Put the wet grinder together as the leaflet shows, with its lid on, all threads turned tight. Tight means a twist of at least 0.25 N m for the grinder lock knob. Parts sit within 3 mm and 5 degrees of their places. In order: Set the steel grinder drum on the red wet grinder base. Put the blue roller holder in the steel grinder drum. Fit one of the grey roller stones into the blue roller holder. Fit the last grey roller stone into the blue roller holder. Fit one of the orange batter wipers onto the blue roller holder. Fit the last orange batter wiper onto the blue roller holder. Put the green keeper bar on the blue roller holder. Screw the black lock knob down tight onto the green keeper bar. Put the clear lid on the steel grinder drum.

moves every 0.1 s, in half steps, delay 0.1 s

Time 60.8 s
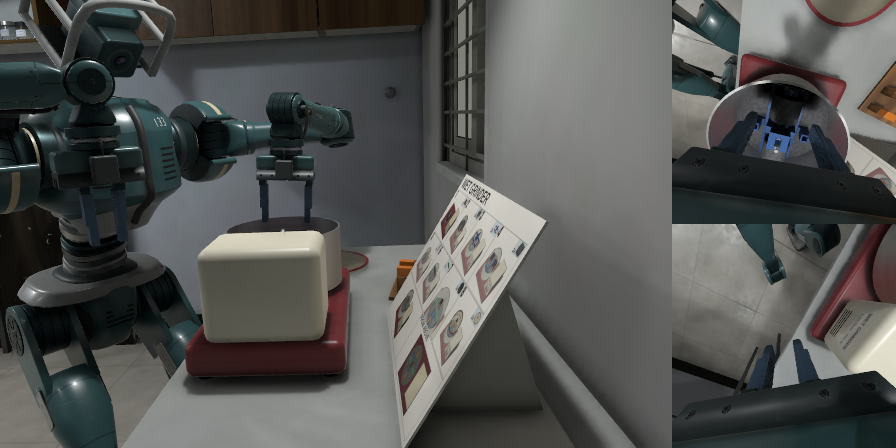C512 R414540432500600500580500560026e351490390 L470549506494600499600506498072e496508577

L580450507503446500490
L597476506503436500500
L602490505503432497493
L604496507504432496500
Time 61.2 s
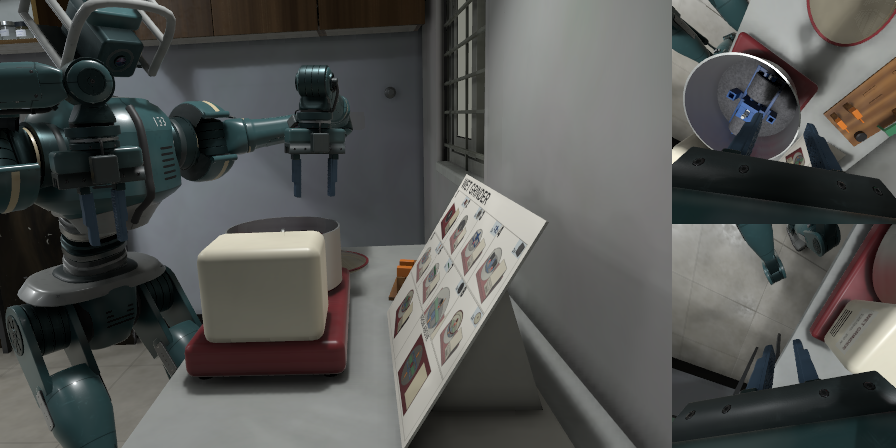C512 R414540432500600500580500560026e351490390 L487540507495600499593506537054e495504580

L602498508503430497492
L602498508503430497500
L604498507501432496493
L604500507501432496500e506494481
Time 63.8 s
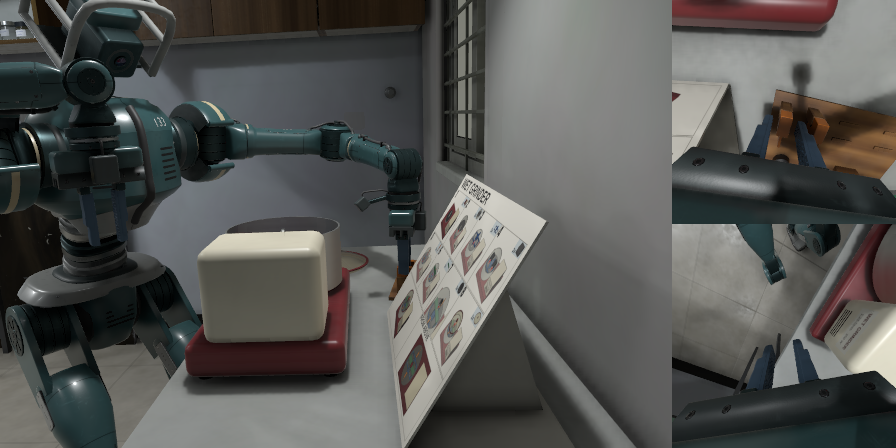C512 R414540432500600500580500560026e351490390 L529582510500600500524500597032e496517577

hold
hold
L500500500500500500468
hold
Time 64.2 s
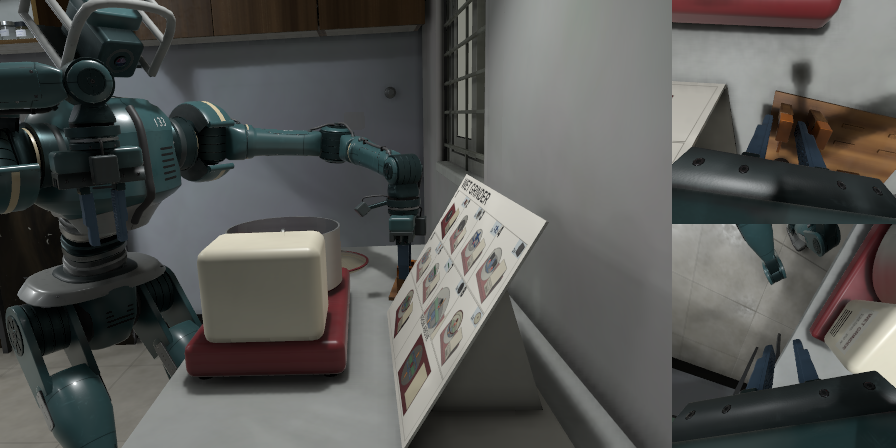C512 R414540432500600500580500560026e351490390 L529584510500600500524500597032e496518577

hold
hold
hold
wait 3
L500484500
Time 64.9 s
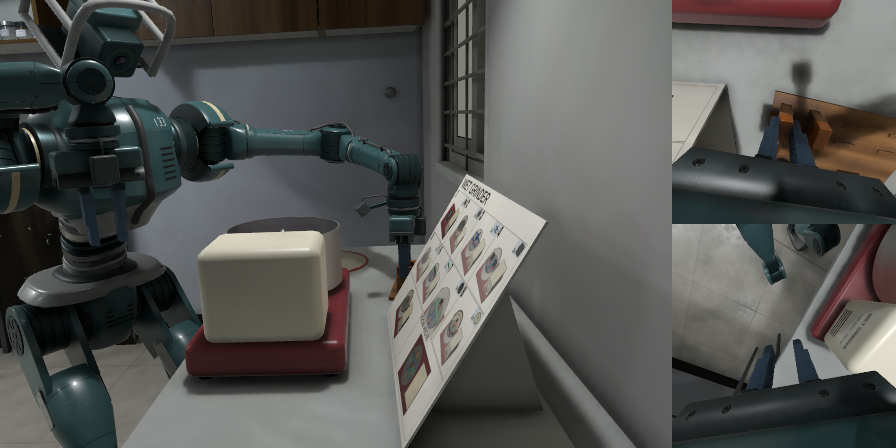C512 R414540432500600500580500560026e351490390 L529584510500600500524500597015e496518577

L500466500
L500434500
L500410500
L500390500
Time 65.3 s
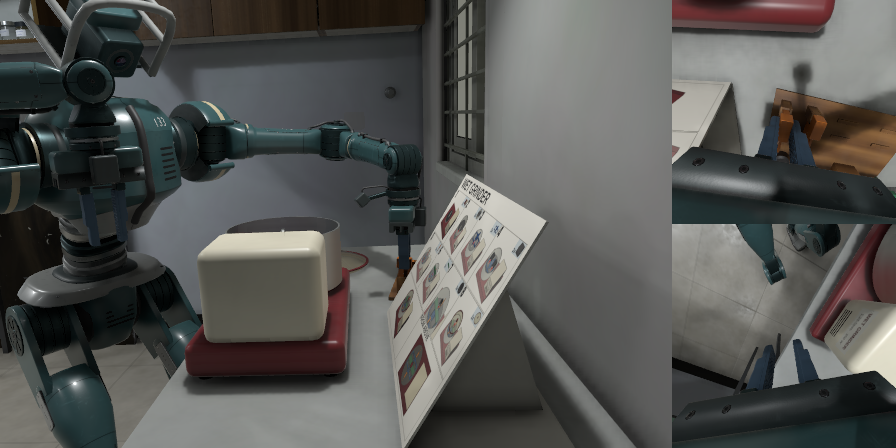C512 R414540432500600500580500560026e351490390 L529577510500600500524500597015e496516578

L499386501e501460496
L499384501e501454493
L494386498
L477394490500496500500
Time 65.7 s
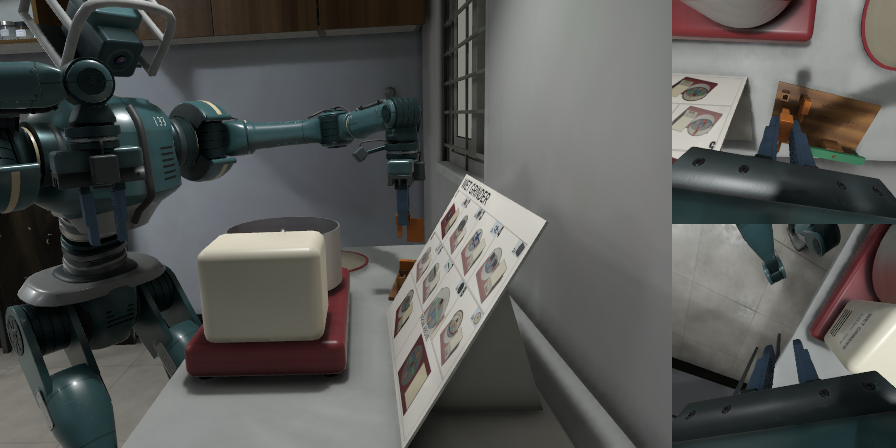C512 R414540432500600500580500560026e351490390 L529553510500600500524500597015e496507578

L453406480500494500500
L426430472501490499500
L407454463501488499500
L397476459499488499500
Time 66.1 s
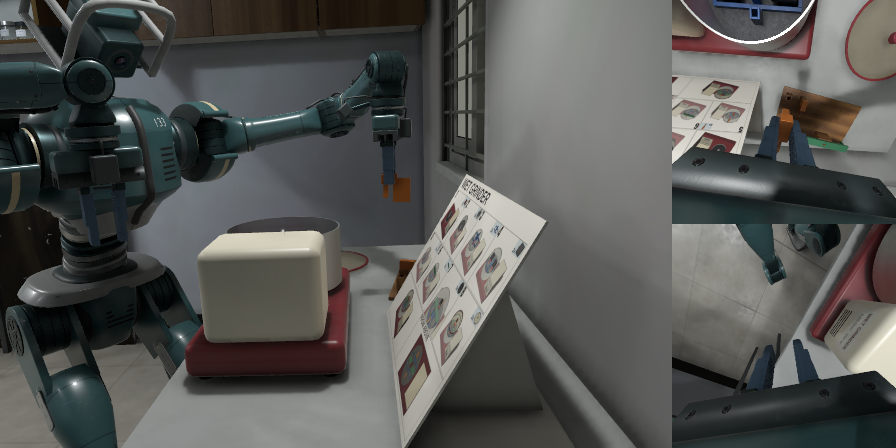C512 R414540432500600500580500560026e351491390 L520534506501600500519500598015e496501575

L396488458499486499500e503484479
L393498458500486500500e504482469
L396510458500486500500e505486464
L414542464500490500500
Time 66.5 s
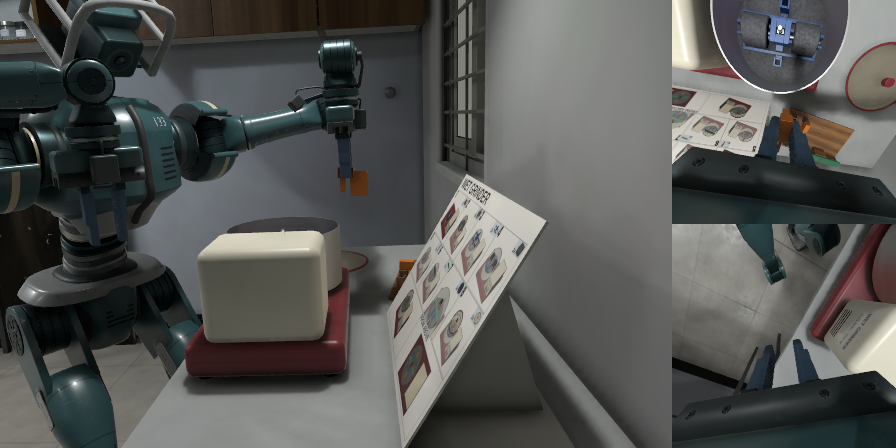C512 R414540432500600500580500560026e351490390 L498530498503600500510500600015e497497570

L439574475499492501500
L468596488
L488598495499498501500
L499576499
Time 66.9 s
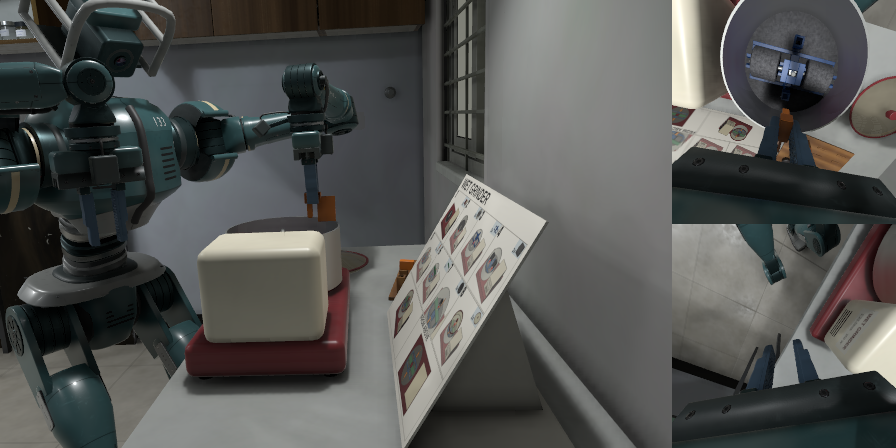C512 R414540432500600500580500560026e351490390 L484543492503600499504500600015e498501565

L501546499
L503520500
L500510500
L500504500
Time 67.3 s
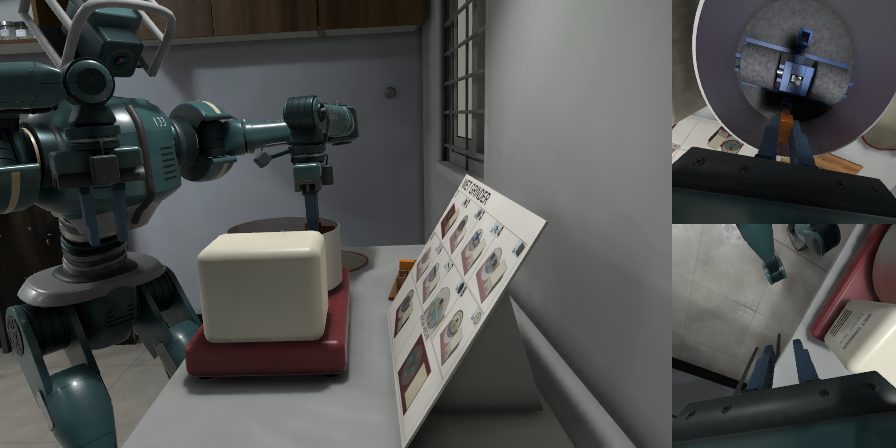C512 R414540432500600500580500560026e351490390 L484555492503600499503501600015e499506566

hold
hold
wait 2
L501508501
L503516503501502499500
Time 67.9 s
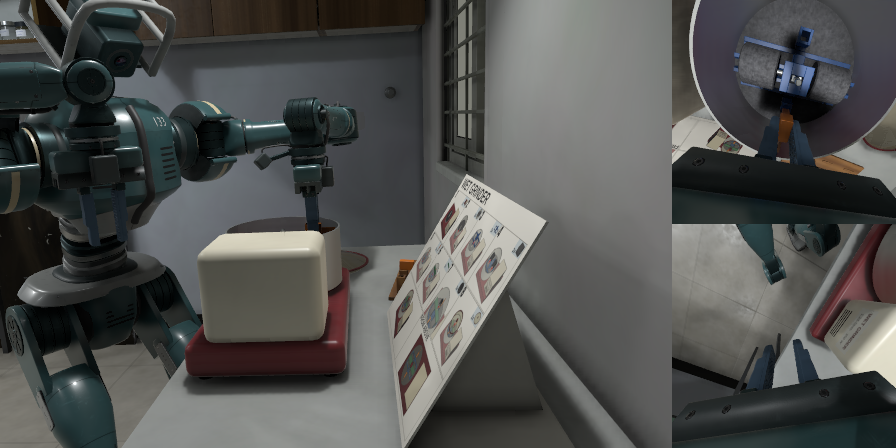C512 R414540432500600500580500560026e351490390 L484555492503600499504501600015e499507566

L502522504
L501524501
L500530500
L500534500
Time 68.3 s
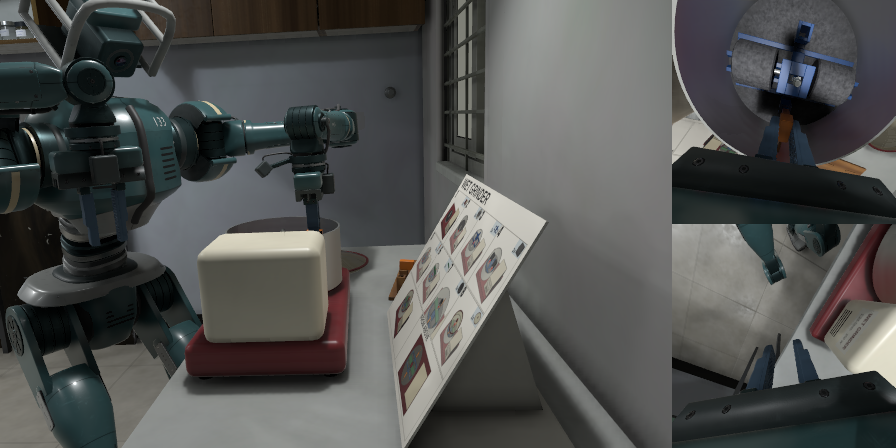C512 R414540432500600500580500560026e351490390 L484559493504600500504500600015e499508566

L500532500e500506503
L500524500
hold
L500504500
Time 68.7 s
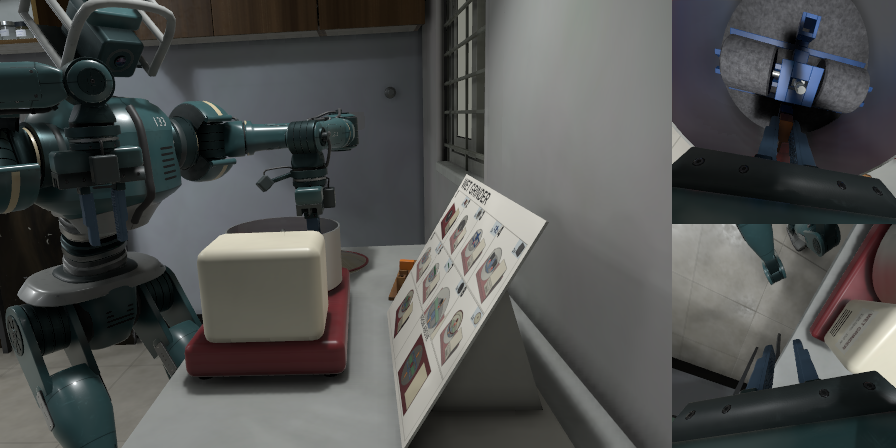C512 R414540432500600500580500560026e351490390 L484566493504600500504500600015e499510566

hold
hold
L500504500500500500515
hold
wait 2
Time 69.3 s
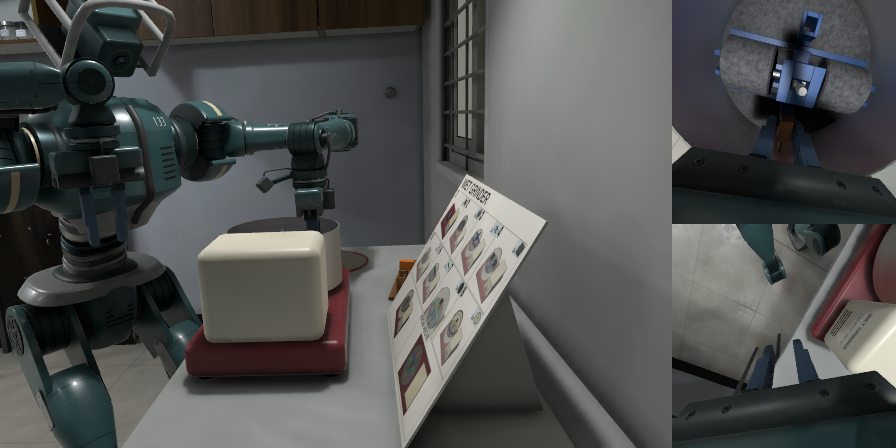C512 R414540432500600500580500560026e351490390 L484566492503600500504500600027e499510566

hold
hold
L500486500
L500468500
L500442500
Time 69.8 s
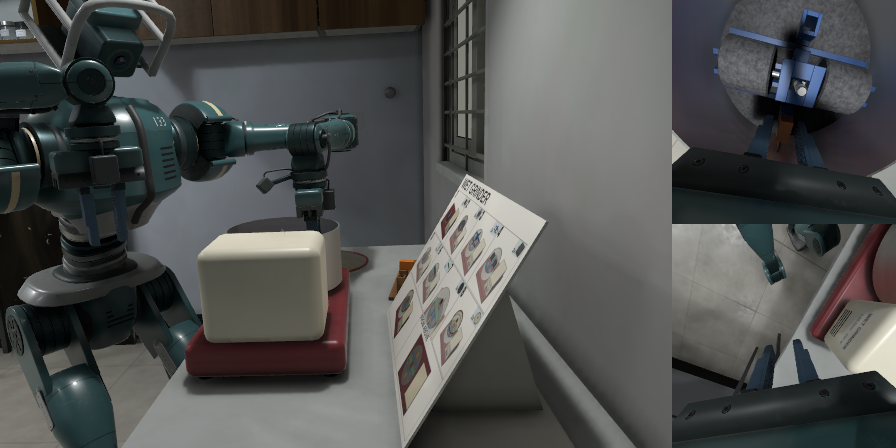C512 R414540432500600500580500560026e351490390 L484565493503600500504500600030e499510566

L501420501
L509404505
L522406514500502500500
L547434531500506500500
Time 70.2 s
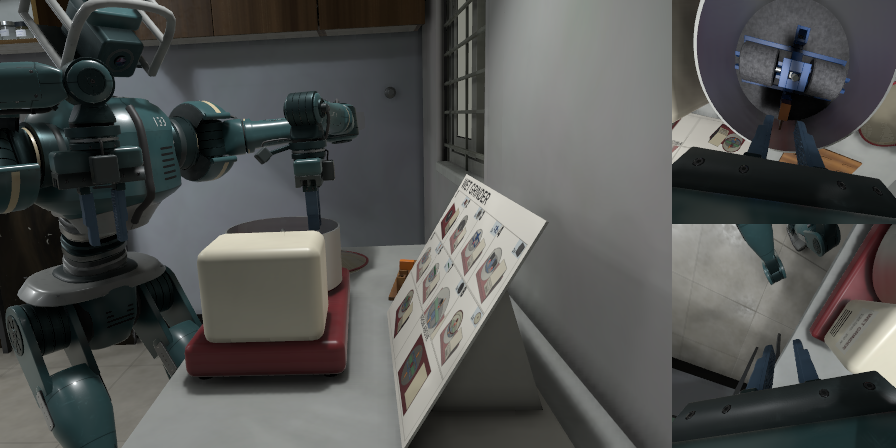C512 R414540432500600500580500560026e351490390 L485550493504600499504500600030e499504566

L572464545500510503500e489494552
L588490554500512503500e486502557
L591504557500512500503
L588522554500510500500
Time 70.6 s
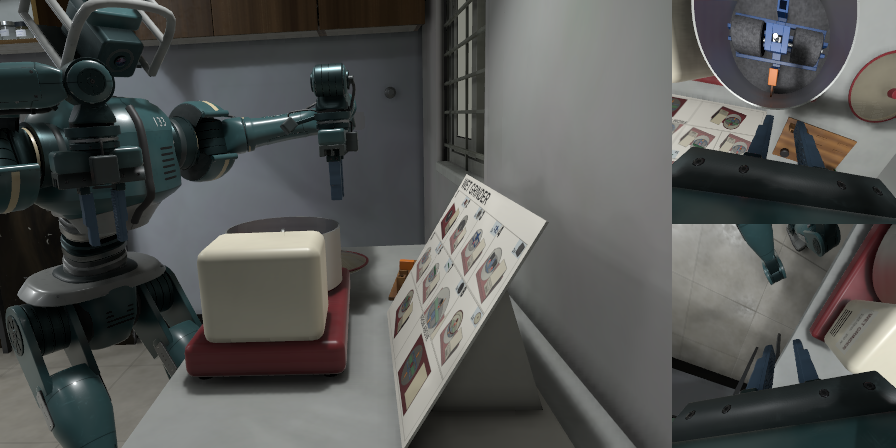C512 R414540432500600500580500560026e351490390 L499540501502600499511501599030e496502575

L585538552501510501500
L578554548501510501500
L569568543500508500500
L562576539500508500500
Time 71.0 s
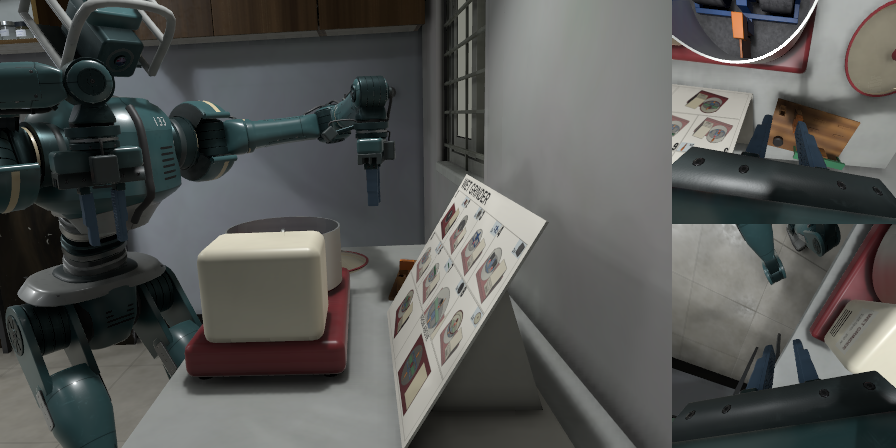C512 R414540432500600500580500560026e351490390 L516548512501600499518500598033e494506584

L557582535501506499500
L551582530501506499500
L541576526
L525558517500502500500e499508504
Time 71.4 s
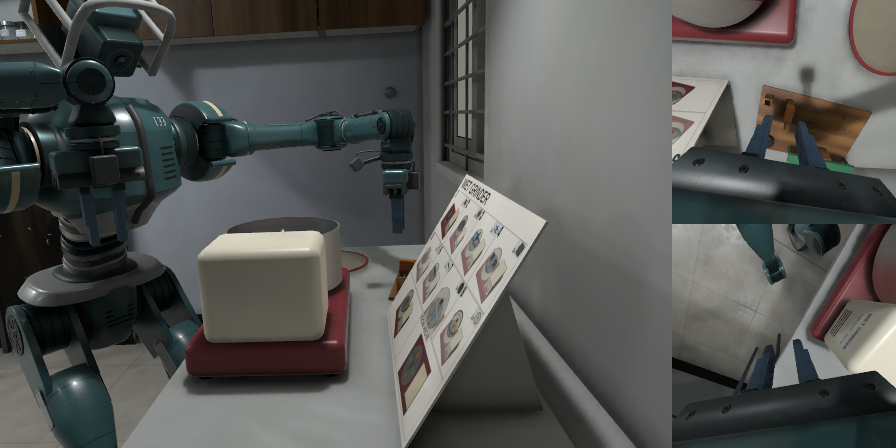C512 R414540432500600500580500560026e351490390 L528564520500600500523500597033e493512587

L509536505
L501516499
hold
L500502500
